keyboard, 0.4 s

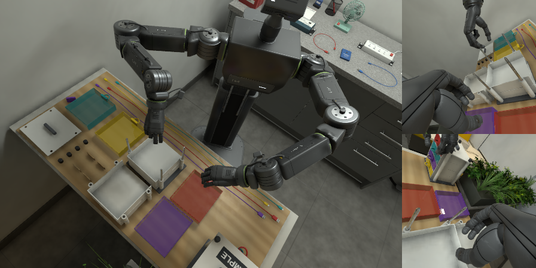R -46 754 427, -1 100 0, -2 0 -100, 22, tips 13 22 104, 20 56 105, 5 56 105, -8 34 56, -18 33 50. L 140 749 278, -23 97 5, 96 23 -16, 26, tips 13 -20 104, 17 -59 105, 3 -58 105, -10 -59 102, -23 -60 92. Base. Camera 1010, 12 85 51, 99 -14 0

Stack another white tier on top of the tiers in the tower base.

R> x1 B -9 -66 11.0
